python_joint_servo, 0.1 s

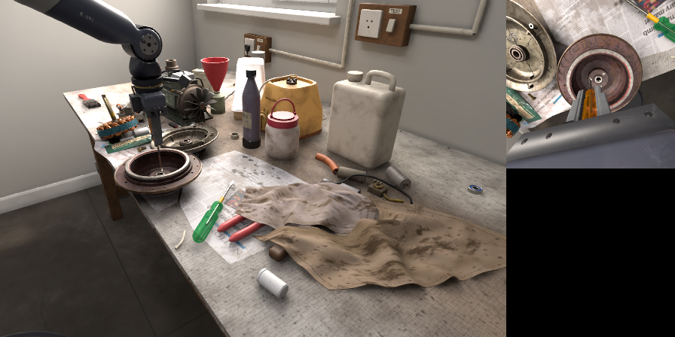R joints -5 50 72 0 58 -168, 588 48 127, 0 0 -100, -13 -99 0, 19. Torso joints 505. Base. Camera 356 -702 461, 50 71 -49, 82 -57 0
arm.servo_j([-0.088, 0.878, 1.256, 0.003, 1.007, -2.925])
arm.gripper.move(0.019)
torso.move(0.505)
base.move(0.000, 0.000, 0.000)

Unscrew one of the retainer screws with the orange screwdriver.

arm.servo_j([-0.088, 0.878, 1.255, 0.004, 1.016, -2.928])
arm.gripper.move(0.000)
